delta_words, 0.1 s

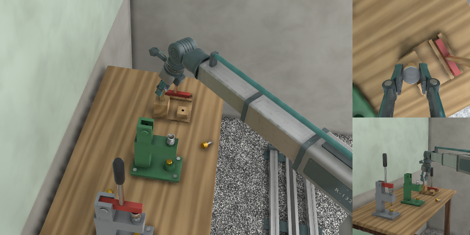R 11 997 1007, -25 95 20, 63 0 78, 26. Camera 1127, 4 75 66, 100 -6 0

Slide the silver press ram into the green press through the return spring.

R up 48 tipaway 0 close 26
